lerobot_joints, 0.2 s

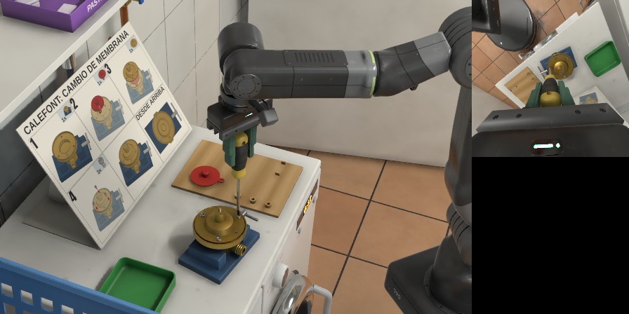R joints 20 21 66 0 92 58, 483 -221 245, 0 0 -100, 98 22 0, 32. Torso joints 356. Camera 923 725 1152, -31 -68 -66, -91 40 1
{"j1.pos": 19.7, "j2.pos": 21.4, "j3.pos": 66.4, "j4.pos": 0.0, "j5.pos": 92.3, "j6.pos": 57.7, "grip.pos": 29, "t1.pos": 356.0}

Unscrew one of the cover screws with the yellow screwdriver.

{"j1.pos": 19.7, "j2.pos": 21.2, "j3.pos": 66.6, "j4.pos": -0.1, "j5.pos": 91.8, "j6.pos": 87.2, "grip.pos": 20, "t1.pos": 356.0}
